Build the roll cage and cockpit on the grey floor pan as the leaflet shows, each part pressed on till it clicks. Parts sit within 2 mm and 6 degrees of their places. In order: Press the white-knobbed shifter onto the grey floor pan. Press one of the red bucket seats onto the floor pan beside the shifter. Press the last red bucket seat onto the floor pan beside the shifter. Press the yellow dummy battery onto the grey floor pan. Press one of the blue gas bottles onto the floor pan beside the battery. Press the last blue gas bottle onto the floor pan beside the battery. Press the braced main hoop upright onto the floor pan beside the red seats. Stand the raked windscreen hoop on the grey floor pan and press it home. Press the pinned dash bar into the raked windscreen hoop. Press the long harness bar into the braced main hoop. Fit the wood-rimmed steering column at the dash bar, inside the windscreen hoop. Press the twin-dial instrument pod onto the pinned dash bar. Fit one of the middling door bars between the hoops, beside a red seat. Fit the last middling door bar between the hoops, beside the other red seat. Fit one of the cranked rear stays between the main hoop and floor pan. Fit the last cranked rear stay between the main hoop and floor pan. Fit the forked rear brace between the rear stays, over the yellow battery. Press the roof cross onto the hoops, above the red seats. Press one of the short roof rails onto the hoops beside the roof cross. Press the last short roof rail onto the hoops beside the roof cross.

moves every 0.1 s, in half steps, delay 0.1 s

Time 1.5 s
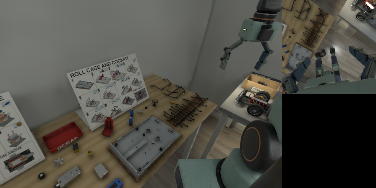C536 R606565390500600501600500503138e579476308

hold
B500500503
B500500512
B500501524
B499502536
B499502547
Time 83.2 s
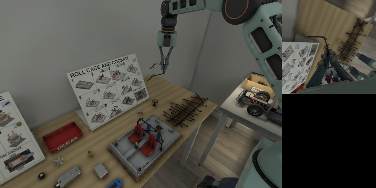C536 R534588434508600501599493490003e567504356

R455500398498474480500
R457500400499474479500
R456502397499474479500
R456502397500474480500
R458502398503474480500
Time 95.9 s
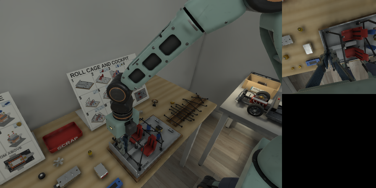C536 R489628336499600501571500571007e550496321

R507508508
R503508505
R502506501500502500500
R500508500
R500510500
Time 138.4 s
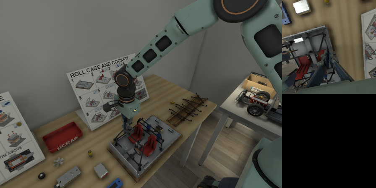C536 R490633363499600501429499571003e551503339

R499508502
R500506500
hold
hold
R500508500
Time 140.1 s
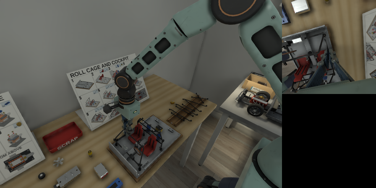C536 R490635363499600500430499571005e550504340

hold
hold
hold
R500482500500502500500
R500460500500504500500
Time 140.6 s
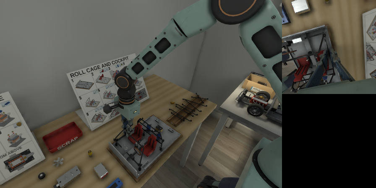C536 R490634363499600501430499571011e551503339

R504430501500514500500
R511412506498526499500
R528408517498534499500
R545416527500536500500
R566434539500536500500
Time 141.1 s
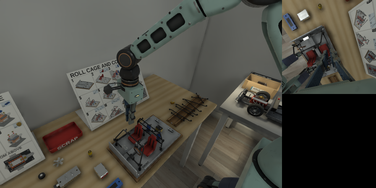C536 R496612366499600501449499586011e562492333

R580452548498538499500
R588472554498540499500
R586488555500538497500
R586498555500538497500
R588500554498538499500
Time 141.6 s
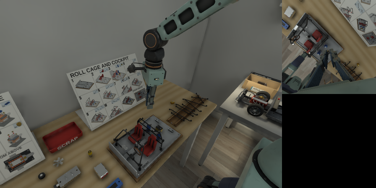C536 R519605380499600501483499598011e575486332

R589500555500538500500
R588500554501536498500
R588500554501538498500
R588500554500538500500
R588504554498538499500
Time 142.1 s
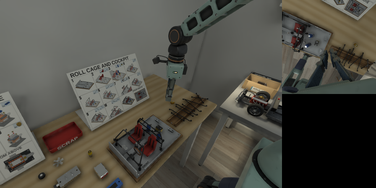C536 R540604393499600501515499599011e581484333

R589508555500538497500e509504517
R585522554501538498500e504510524
R580538550501538498500
R571562543500536500500
R554580535500536500500
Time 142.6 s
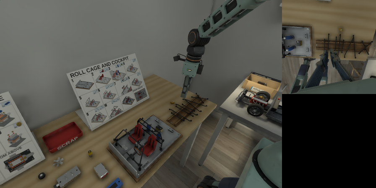C536 R565613408499600500551500586011e584487343

R535592523501536498500
R519592512503532500500
R508574503503522500500
R503550500501512498500
R498526499500506500500
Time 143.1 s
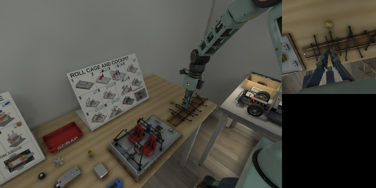C536 R571634412500600500571500571011e580497355

hold
hold
hold
hold
hold
R500516500501500498500
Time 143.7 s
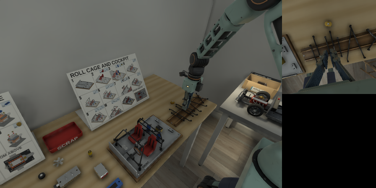C536 R570635412500600500571500570011e580497356

R499532502501498498500
R500534500
R502526501
R500516500
hold
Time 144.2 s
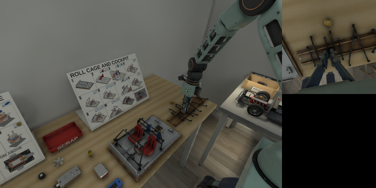C536 R570642412500600501571499571011e578501360

R500500500
hold
R500500500500500500489
R500500500
hold
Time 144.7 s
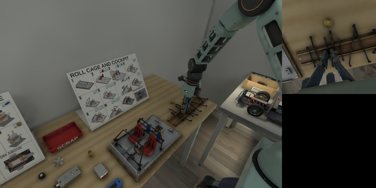C536 R570642412500600501571499571007e578501360

hold
hold
hold
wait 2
R500480500500498500500
R500456500500494500500
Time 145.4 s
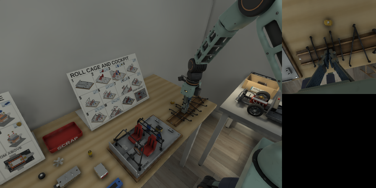C536 R570641412500600501570499571003e579500359

R498426496500482500500
R495408491500472500500
R486398479500464500500
R476400463498462499500
R464416446498460499500
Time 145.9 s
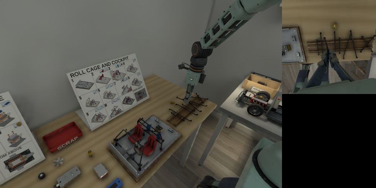C536 R567616407500600502550498587003e585487343

R455436431497460500500
R448458418497460500500
R444478415498460499500
R443492414498460499500
R443498414497462500500
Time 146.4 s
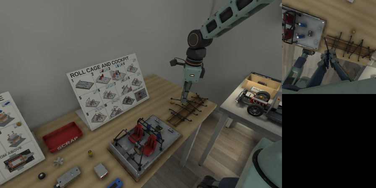C536 R553606386500600502514498599003e588480327

R443500411497460500500
R443500411499460502500
R443500414499462502500
R441500413498462499500
R441502410498460499500
